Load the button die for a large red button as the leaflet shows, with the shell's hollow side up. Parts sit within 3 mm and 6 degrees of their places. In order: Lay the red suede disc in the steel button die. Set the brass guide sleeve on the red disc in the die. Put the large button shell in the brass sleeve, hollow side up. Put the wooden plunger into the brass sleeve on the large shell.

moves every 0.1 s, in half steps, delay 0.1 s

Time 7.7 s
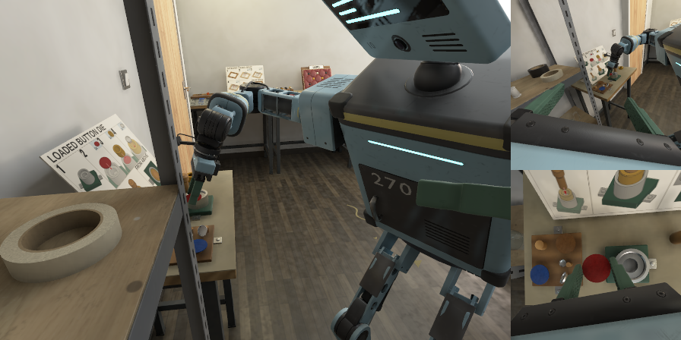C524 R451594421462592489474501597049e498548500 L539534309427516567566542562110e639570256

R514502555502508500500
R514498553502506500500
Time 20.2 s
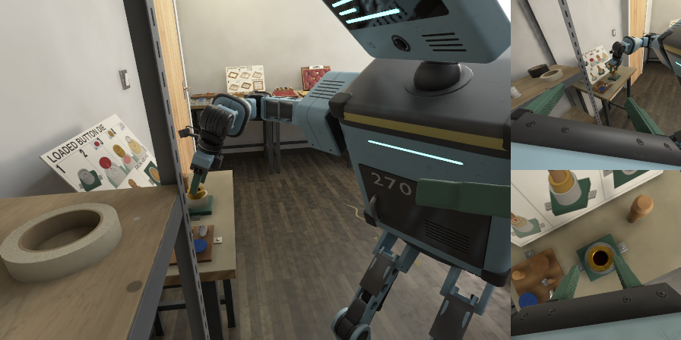C524 R452593431464593510511494599062e495541498 L539534309427516567566542562110e639570256

R511504457515470489500
R511504461513470489500
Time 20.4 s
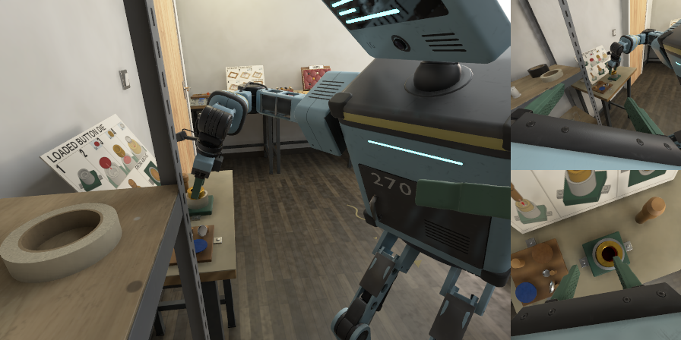C524 R454593427467594511499488599062e491533493 L539534309427516567566542562110e639570256

R511504463513468489500
R509504463515468489500
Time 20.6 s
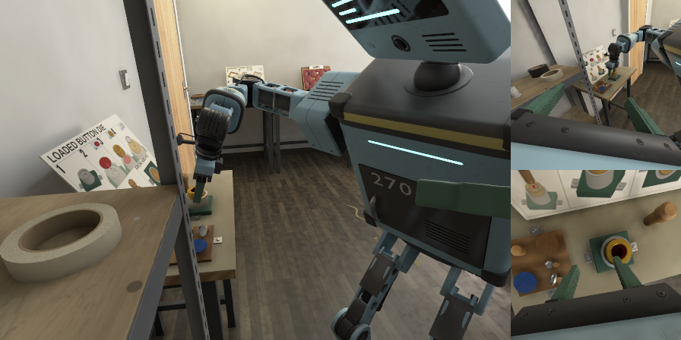C524 R455593423469594513487483598062e489527488 L539534309427516567566542562110e639570256

R511506459515470489500
R511508457515470489500
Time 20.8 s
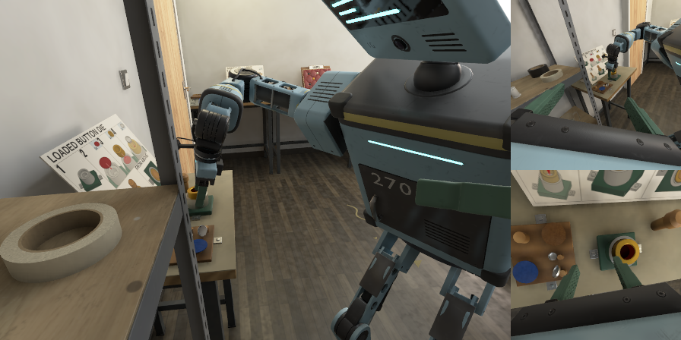C524 R456594419472595515475478594062e485522482 L539534309427516567566542562110e639570256

R511508455515470491500
R513510453513470491500
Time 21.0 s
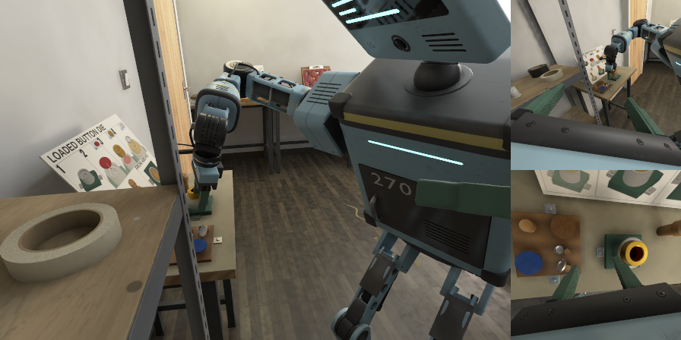C524 R457595414474595517464474589062e483517475 L539534309427516567566542562110e639570256

R513510451513470489500e477478435
R512512449515470489500e477484429
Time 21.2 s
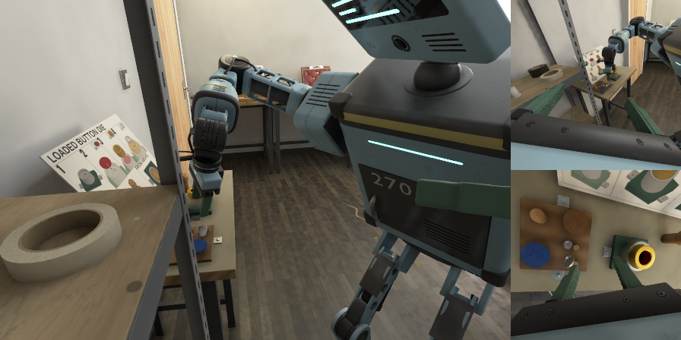C524 R458596409475595519453471583062e480515468 L539534309427516567566542562110e639570256

R512512449515470489500
R513512451513472491500
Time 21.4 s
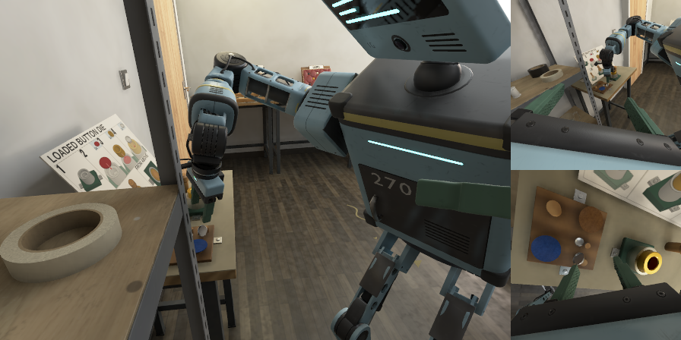C524 R459597404477595522443468576062e478513459 L539534309427516567566542562110e639570256

R511510459510478493500
R508508471508486495500
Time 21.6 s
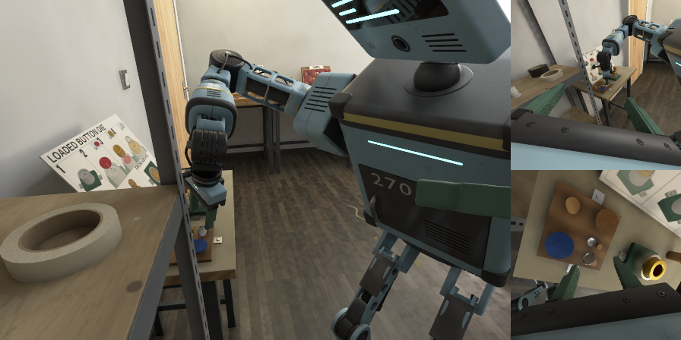C524 R460598399477594525435467568062e476512453 L539534309427516567566542562110e639570256

R503504486
R502502496500498498500
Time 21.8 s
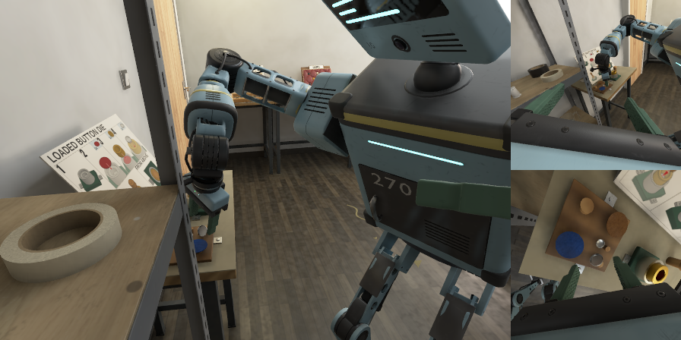C524 R461599396478594526431466564062e476512450 L539534309427516567566542562110e639570256

hold
hold
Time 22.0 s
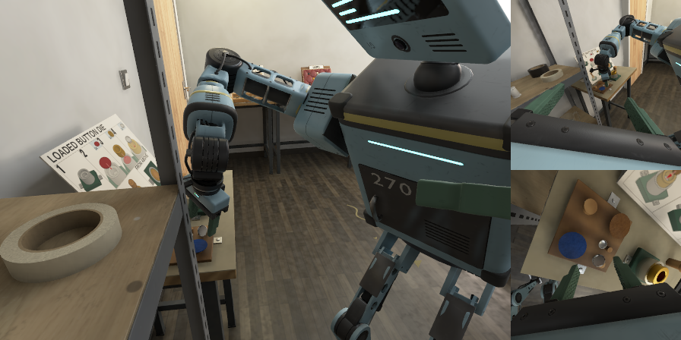C524 R461599396478594526431466564062e476512450 L539534309427516567566542562110e639570256

hold
R497514508500500498474
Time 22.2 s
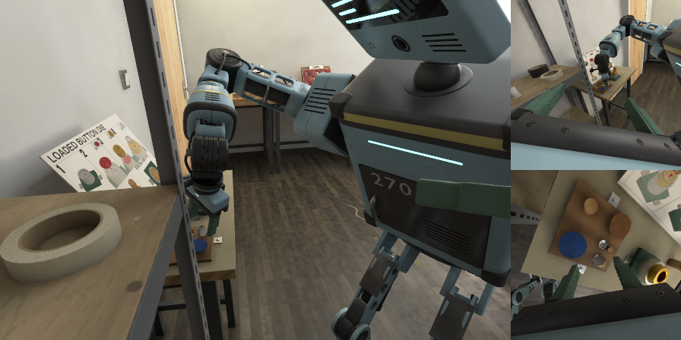C524 R461599396478594526431467564062e476512450 L539534309427516567566542562110e639570256

R493530519502500496500
R493534519502500496500
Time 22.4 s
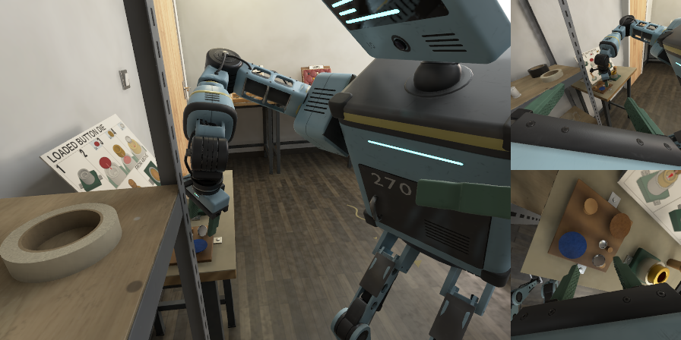C524 R461601397479594526431467564051e475514451 L539534309427516567566542562110e639570256

R495528512
R496516506
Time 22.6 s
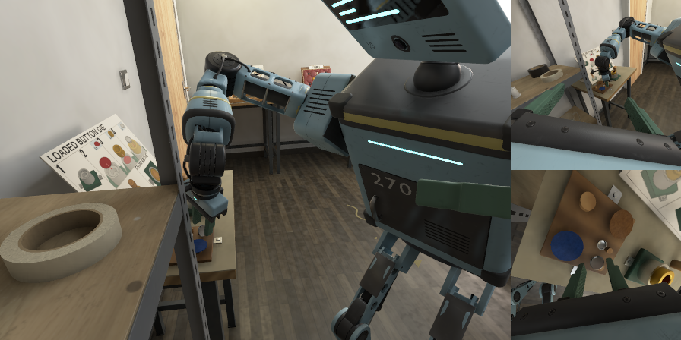C524 R460605399481595526430468564036e475515451 L539534309427516567566542562110e639570256

hold
hold
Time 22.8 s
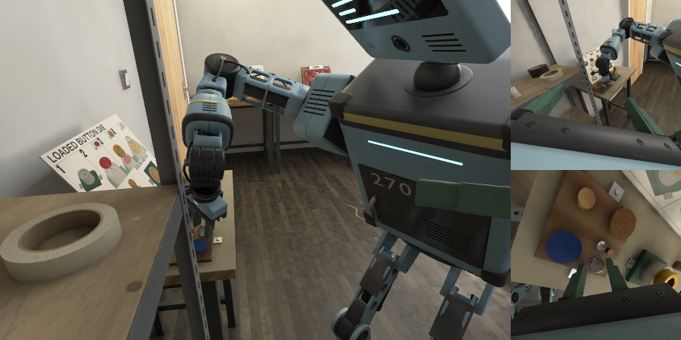C524 R460606399480595526430468564036e475516451 L539534309427516567566542562110e639570256

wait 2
R498508502
R496514502
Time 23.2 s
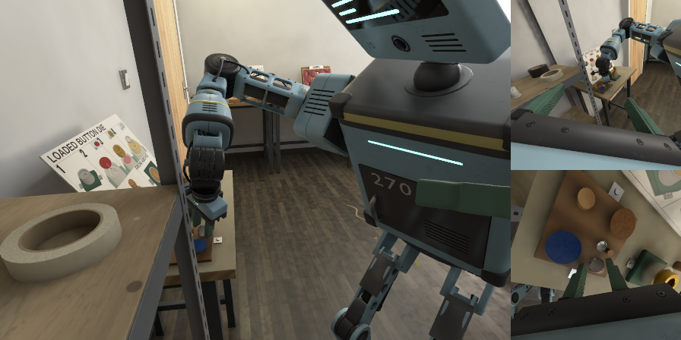C524 R460606399480595526430468564036e475516451 L539534309427516567566542562110e639570256

R496512502
hold
